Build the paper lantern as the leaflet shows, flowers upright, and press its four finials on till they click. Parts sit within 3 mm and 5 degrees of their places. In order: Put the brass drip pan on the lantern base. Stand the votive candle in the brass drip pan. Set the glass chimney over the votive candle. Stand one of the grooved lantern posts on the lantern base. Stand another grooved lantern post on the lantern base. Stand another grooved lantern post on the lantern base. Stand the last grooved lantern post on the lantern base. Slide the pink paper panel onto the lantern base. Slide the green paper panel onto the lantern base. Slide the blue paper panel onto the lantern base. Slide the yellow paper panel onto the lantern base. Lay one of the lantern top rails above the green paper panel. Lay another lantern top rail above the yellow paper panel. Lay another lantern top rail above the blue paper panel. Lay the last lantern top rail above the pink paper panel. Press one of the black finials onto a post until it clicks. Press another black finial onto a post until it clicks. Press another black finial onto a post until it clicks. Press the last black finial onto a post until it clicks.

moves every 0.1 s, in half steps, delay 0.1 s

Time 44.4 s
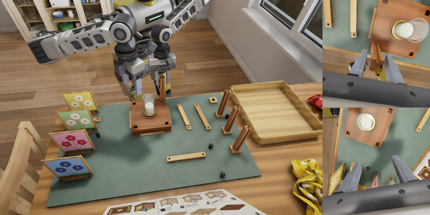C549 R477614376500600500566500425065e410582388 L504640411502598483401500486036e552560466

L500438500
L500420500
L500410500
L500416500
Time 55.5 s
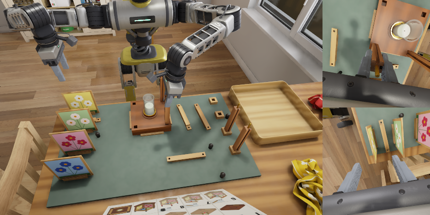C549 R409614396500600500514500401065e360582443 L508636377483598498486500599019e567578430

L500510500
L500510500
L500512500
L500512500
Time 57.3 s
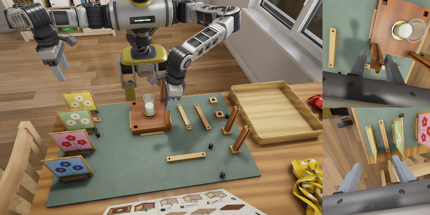C549 R409614396500600500514500401065e360582443 L508638377483598498486500599036e567578430

L506416499
L517428499
L544452497500500500506
L578476492
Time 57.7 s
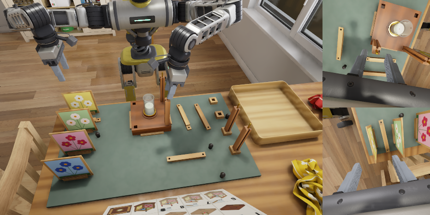C549 R409614396500600500514500401065e360582443 L511621377483598497486500599038e566571432

L603494490
L613504489
L617506491
L618504489
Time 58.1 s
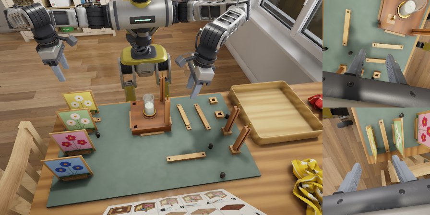C549 R409614396500600500514500401065e360582443 L533619374482598497486500599042e576572438

L618504489e532508525
L618506489e525506520
L615504490
L610508491
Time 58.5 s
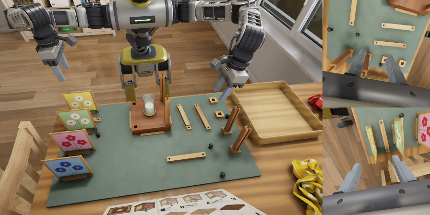C549 R409614396500600500514500401065e360582443 L559620372482598497486500599042e584575443

L588512492
L558518494
L530518498
L513510499
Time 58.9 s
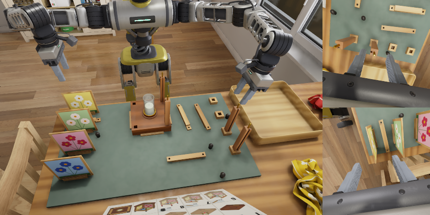C549 R409614396500600500514500401065e360582443 L575623371482598498486500599042e585578444

hold
hold
hold
L498518499
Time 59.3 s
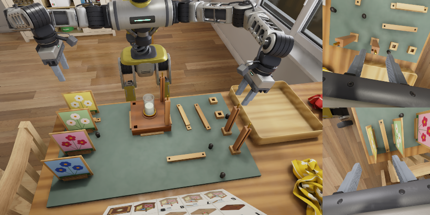C549 R409614396500600500514500401065e360582443 L576624371483598497486500599042e586579444

L498538499
L500560500
L500570500
L500570500
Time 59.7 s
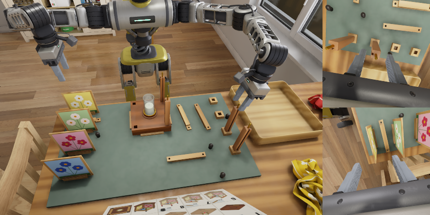C549 R409614396500600500514500401065e360582443 L576634371483598498486500599042e587582444

L500562500
L500544500
L500526500
L500512500
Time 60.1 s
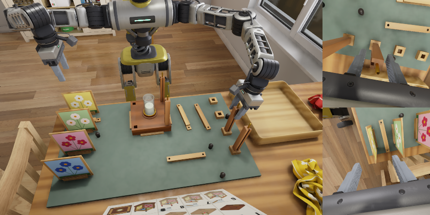C549 R409614396500600500514500401065e360582443 L576645371483598497486500599042e588587444

hold
hold
L500500500500500500460
L500500500500500500460
L500500500500500500471
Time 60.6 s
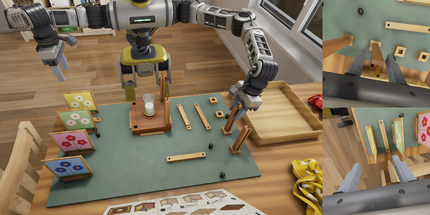C549 R409614396500600500514500401065e360582443 L576646371483598497486500599029e588588444

hold
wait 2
L500482500
L500462500
L498438499
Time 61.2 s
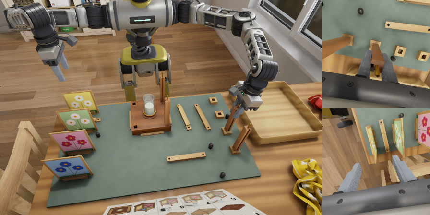C549 R409614396500600500514500401065e360582443 L576645371483598498486500599019e588588444

L496420500500498500500e491460499
L490398501500496500500
L483386501500492500500
L469384500500486500500
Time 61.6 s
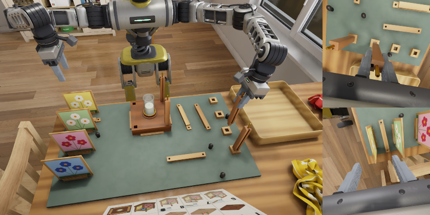C549 R409614396500600500514500401065e360582443 L575628371483598497485500599019e586580444

L455392500503480499500
L441404500503474499500
L427418499500470500500
L417434500500466500500
